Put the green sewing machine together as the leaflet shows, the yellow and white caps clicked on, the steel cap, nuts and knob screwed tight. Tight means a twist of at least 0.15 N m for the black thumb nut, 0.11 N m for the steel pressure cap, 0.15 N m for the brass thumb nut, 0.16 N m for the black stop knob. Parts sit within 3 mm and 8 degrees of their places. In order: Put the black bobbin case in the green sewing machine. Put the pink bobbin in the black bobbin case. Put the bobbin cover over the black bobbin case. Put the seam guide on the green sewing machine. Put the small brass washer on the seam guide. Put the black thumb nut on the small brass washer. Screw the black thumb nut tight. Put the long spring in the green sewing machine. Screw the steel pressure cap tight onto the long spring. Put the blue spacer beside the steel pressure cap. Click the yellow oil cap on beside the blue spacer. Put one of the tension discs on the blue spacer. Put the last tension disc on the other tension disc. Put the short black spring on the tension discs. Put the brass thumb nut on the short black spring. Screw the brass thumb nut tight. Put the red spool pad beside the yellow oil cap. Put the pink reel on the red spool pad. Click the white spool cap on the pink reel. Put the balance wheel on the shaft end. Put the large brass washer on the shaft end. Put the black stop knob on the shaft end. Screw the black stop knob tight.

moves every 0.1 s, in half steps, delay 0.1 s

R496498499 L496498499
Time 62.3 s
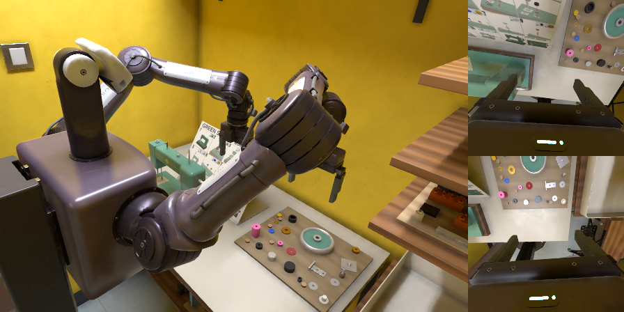C529 R555613413500600500573500432110e522543344 L507633480500600500573500432110e432555473

R496494499 L496494499
R497482500e502484507 L497484500e506488500
R497466500e503468508 L497468500e506470500
R496454499e501458508 L496454499e505460497
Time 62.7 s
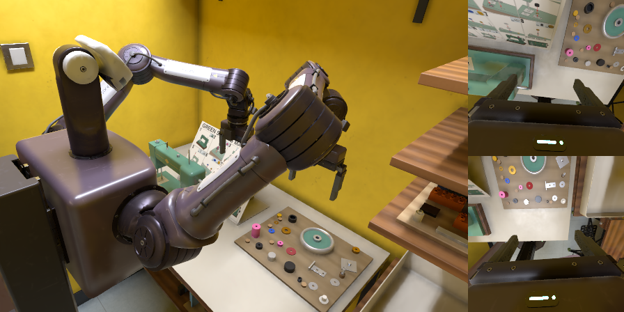C529 R556609413500600500573500432110e522539344 L508629480500600500573500432110e432551472

R496446499e496456510 L496446499e505458494
R496450499e498456511 L496452499e505460497
R497456500e501458508 L497458500e507462498
R497458500e501460508 L497458500e507462498
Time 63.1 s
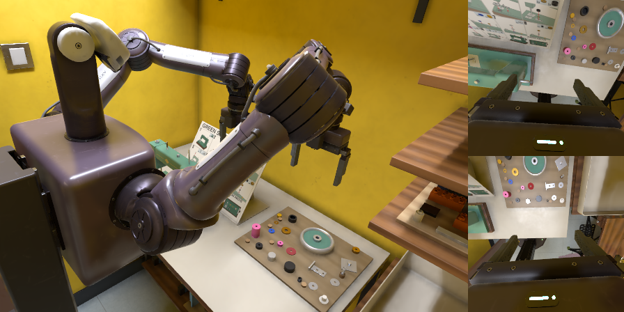C529 R555600412500600500573500432110e522531344 L507620480500600500573500432110e432544472

R497462500e502462507 L497460500e506464500
R496460499e502462507 L496460499e506464500
R496458499e502462507 L496460499e506464500
R496462499e505462507 L496464499e506464500
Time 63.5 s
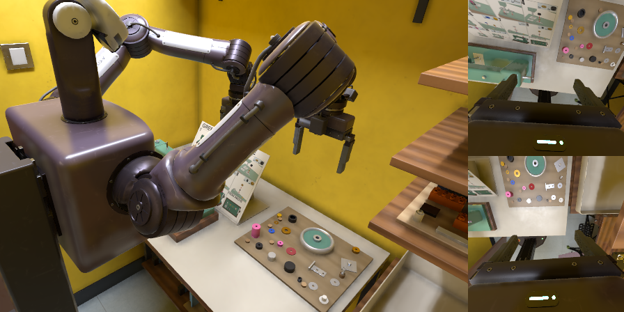C529 R555591413500600500573500432110e522522344 L508611480500600500573500432110e432535472

R496474499e509468505 L494476500e505470504
hold
L497498500
hold
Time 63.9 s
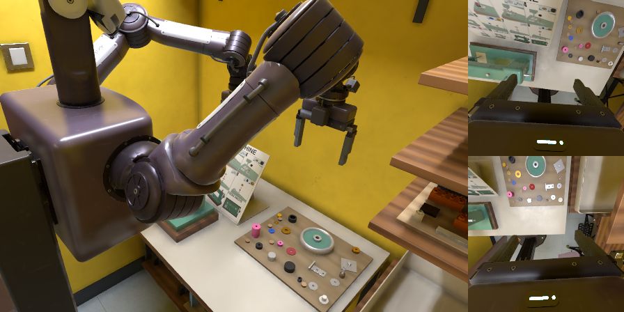C529 R555587412500600500573500432110e523516343 L507607480500600500573500432110e432528473

hold
hold
B500500501
B502501508
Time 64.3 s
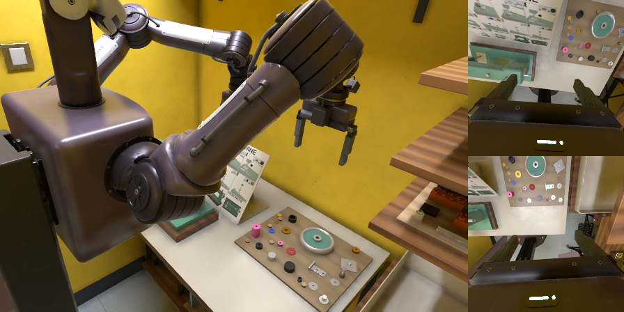C529 R555587412500600500573500432110e522516344 L507606480500600500573500432110e432528472

B506503519
B511505532
B514506544
B517508555
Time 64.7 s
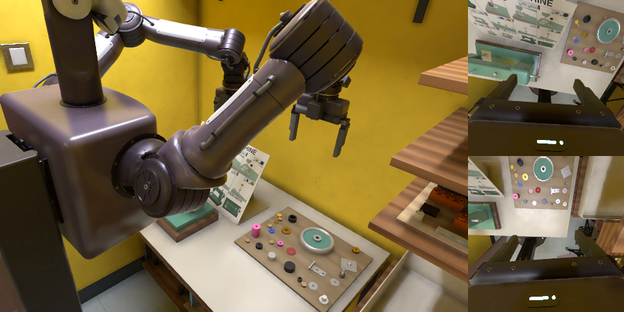C529 R554587425500600500578501438110e525516352 L501606489500600500578501437110e427528475

B520509563
B522511568
B522511572
B523512574
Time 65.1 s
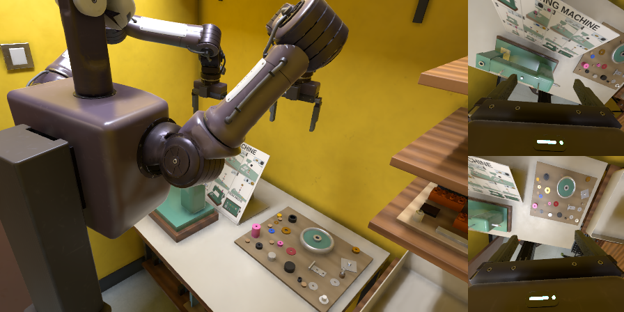C529 R544587460500600500589500454110e530516381 L480607513500600500589500454110e411528484

L495498496 B523511574
B522511571
R497498499 B520510566
B518509557
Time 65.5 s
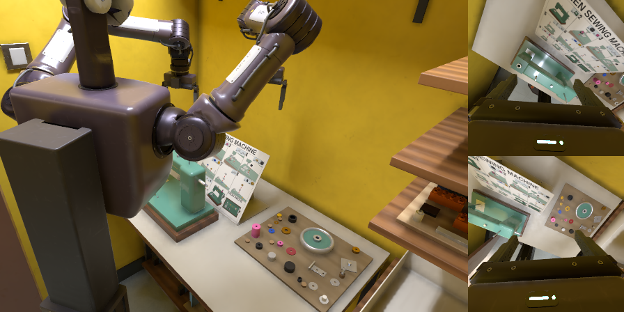C529 R525587496500600500597500475110e529516416 L450607533500600500597500475110e390528489

B515507548
B511505538
B507503526
B504502513
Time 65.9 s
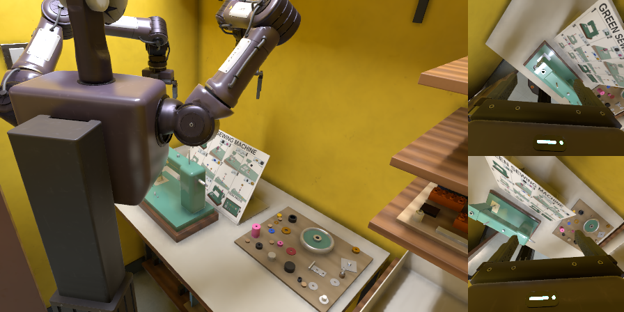C529 R509587516500600500599500489110e524516439 L430607542500600500599500489110e375528490

hold
hold
hold
hold
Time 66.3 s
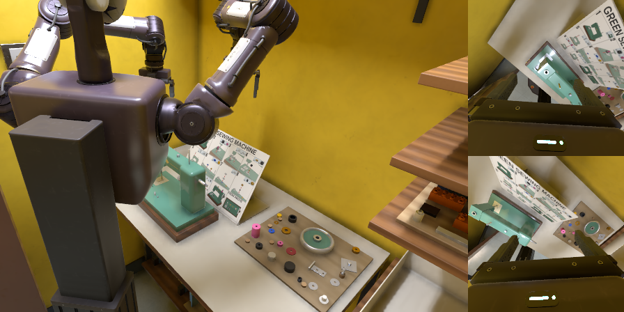C529 R508587517500600500600500490110e523516442 L429606542500600500599500490110e373528490

hold
hold
hold
hold
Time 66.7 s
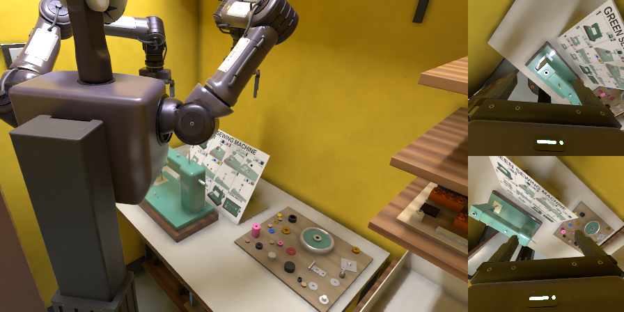C529 R507587517500600500600500490110e523516442 L429607542500600500599500490110e373528490

hold
E497501
E480507
E450517
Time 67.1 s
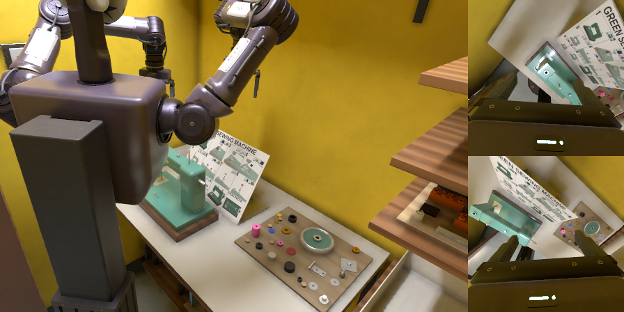C529 R508587517500600500600500490110e523516442 L429606542500600500599500490110e373528490

E416529
E389538
E377543
E382541
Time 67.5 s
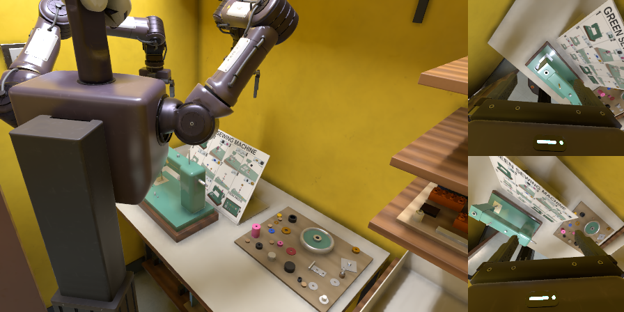C529 R508587517500600500600500490110e523516442 L429606542500600500599500490110e373528490

E403534
E437522
hold
hold
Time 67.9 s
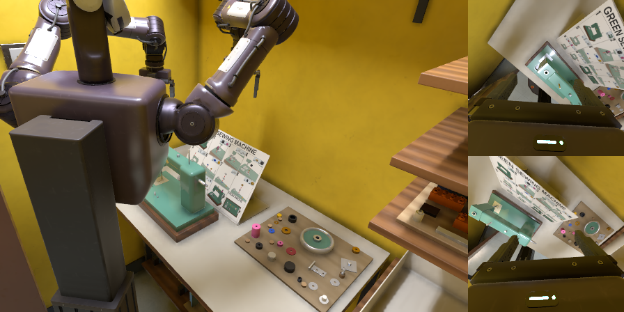C529 R508587517500600500600500490110e523516442 L429606542500600500599500490110e373528490

hold
hold
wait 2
R510498492502500497460e496494495 L487492501503500499500
R528498482504498493460e498490477 L476482508506500499500
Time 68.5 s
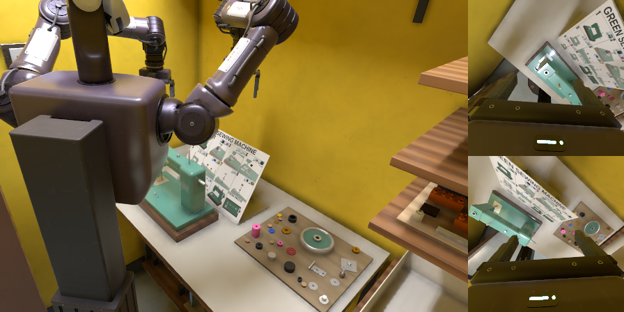C529 R508587517500600500600500490110e523516441 L429606542500600500599500490110e372528490

R553496470510498488460e514498456 L458466518511500498500
R576496459514498483460 L442452524515500498500
R591496451515498481460e527506432 L431442530517500499500
R596498450516498479470e521504423 L426440534518500497500
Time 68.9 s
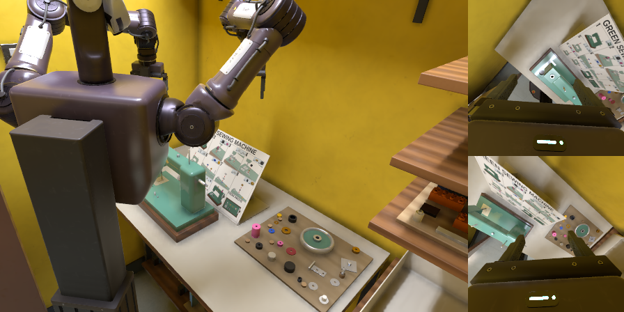C529 R522587511510599508599491491070e528516427 L419598547501600509599500490110e363523486

R599498449517500477500e523514422 L424440537520500498500
R598496451517500477500e516518423 L424440537520500498500
R598496451517500477500e506516423 L424440537520500498500
R598494451516502479500e508524424 L425440535520500498500
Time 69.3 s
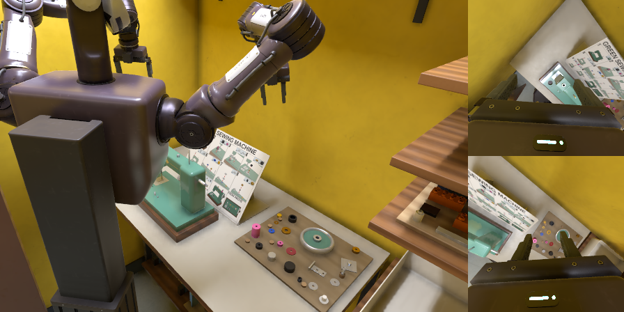C529 R541587501523595519597478490046e532519413 L405586555503598522599500490110e354520481

R592494452516502479500e511532431 L429442533518500497500
R586496455515502481500 L436448530517500496500
R564494467511504486500 L453462522513500499500
R538496477505502492500 L471476512507500500500
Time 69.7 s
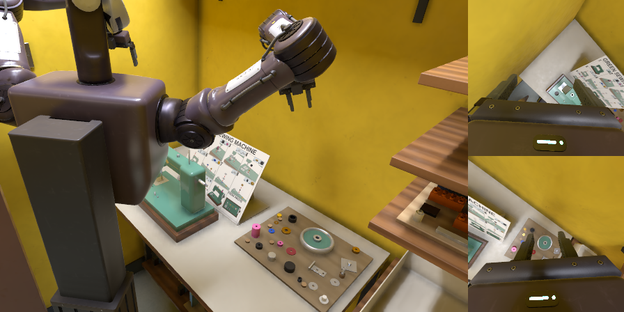C529 R562586491537588530593466486046e534526396 L389574562505594535599499489110e345519475

R516498489503502495500 L486490507
hold
R498496499 L497500498
hold
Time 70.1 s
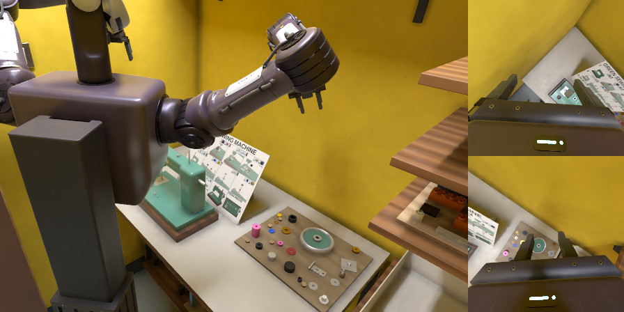C529 R568586489541585533591463483046e534529392 L386571565505592538599499489110e344518474

hold
hold
R496498495 L496498495
R494496494 L497498493
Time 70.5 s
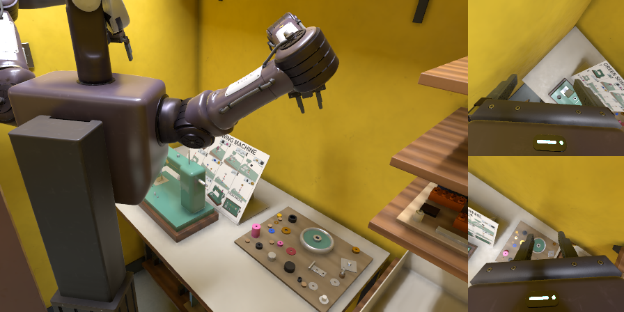C529 R568586489541585533591463483046e534529392 L386571564505592538599499489110e343518474

L496498495
hold
hold
L498500496
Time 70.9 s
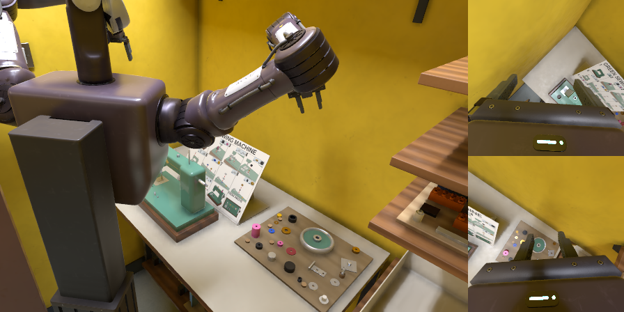C529 R567585488541585532591463483046e534529391 L386571564505592538599499489110e343518474

hold
R499498497500498500500
R499500497498496499500
R500504496497496501500
R503508495497492501500
R506510494496488500500
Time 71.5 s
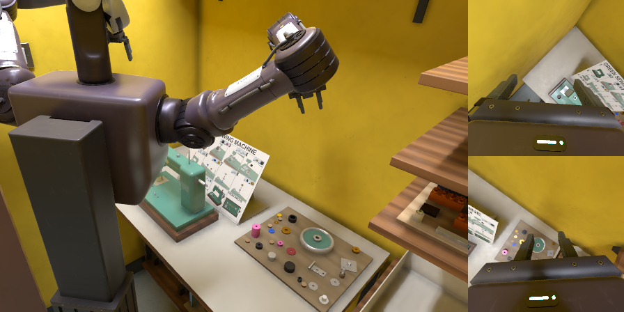C529 R568586488540586532592463487046e534529391 L386571564505592538599499489110e343518474

R510514492494486498500e511512502
R511518490494484498500e515518502
R513522491493482500500e515518502
R513526491491478499500e515518502
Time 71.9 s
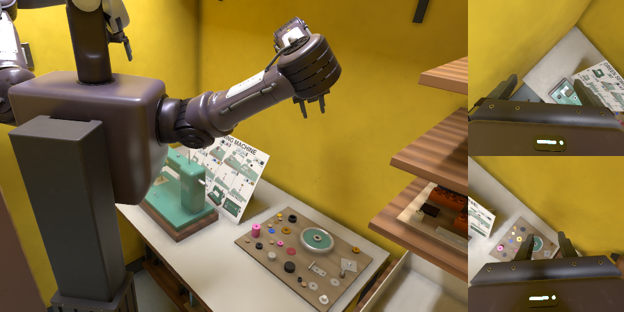C529 R570589487537587533592462497046e536532390 L386571564505592538599499489110e343518474

R513530491489474498500e516522501
R514532490489472498500e516524501
R513538491489468498500e518526502
R513542491489466498500e519528503
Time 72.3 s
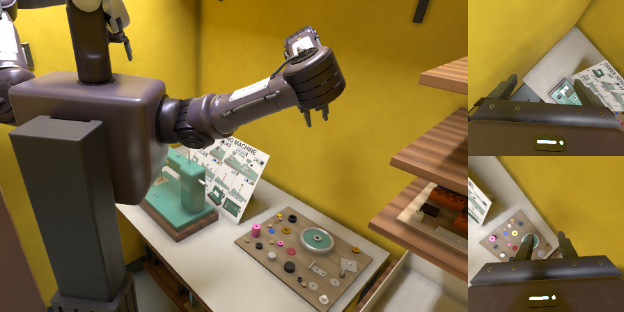C529 R574597486531589533591462518046e539536390 L386571564505592538599499489110e343518474

R512546493489462498500e519532503
R512550493489460498500e520534506
R509554494489456495500e522536507
R505558496489452495500e521536508
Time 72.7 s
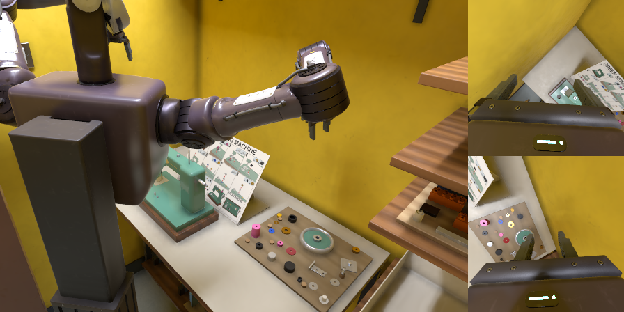C529 R577607484523592533581464546046e542543390 L386571564505592538599499489110e343518474

R500562496489450495500e520536510
R499564497490448494500e520540513
R496566500492444495500e521540516
R493568500492442495500e520540517
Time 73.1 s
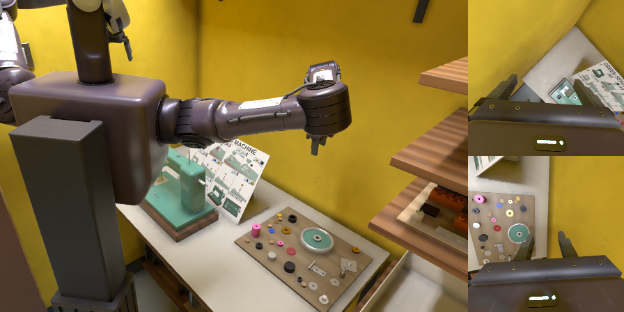C529 R578621484514594532556466576046e546551391 L386571564505592538599499489110e343518474

R489568502493440493500e518536521
R486570503491438492500e518540523
R483570504492436490500e517538525
R480568506494434491500e516536527
